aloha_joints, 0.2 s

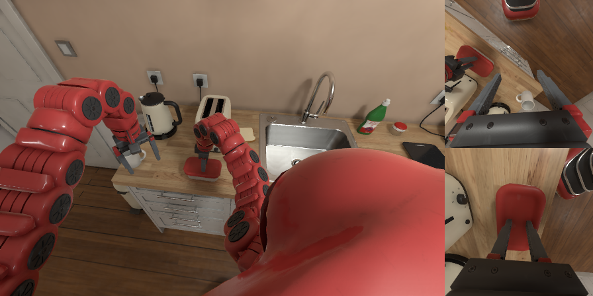R joints -11 12 31 20 60 -39 -43, 588 -288 76, 8 7 -99, -71 71 -1, 31. L joints 27 36 -34 4 17 -38 47, 587 -68 276, 0 0 -100, 0 100 0, 80. Torso joints 820. Camera 140 -46 775, 52 -40 -75, -61 -79 0
[0.465, 0.624, -0.587, 0.076, 0.304, -0.661, 0.817, 1.00, -0.200, 0.208, 0.539, 0.345, 1.048, -0.673, -0.745, 0.39, 0.820]

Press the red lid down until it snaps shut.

[0.449, 0.626, -0.577, 0.074, 0.306, -0.660, 0.810, 1.00, -0.203, 0.210, 0.537, 0.342, 1.038, -0.673, -0.752, 0.39, 0.819]
